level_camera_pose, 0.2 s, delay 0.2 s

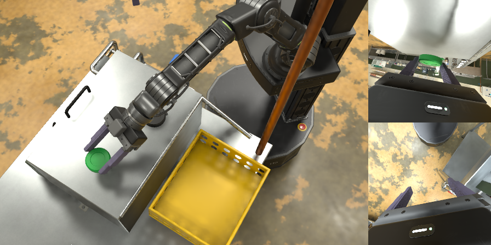R -200 1099 1042, 0 100 0, 23 0 -97, 110. L -244 995 358, -68 54 -49, 58 0 -81, 66. Camera 2167, -1 91 42, 100 1 0
R450775511500600500523500403110 L439749340432554451558500419066

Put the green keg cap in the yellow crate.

R450775510 L443749338433555451559500419052
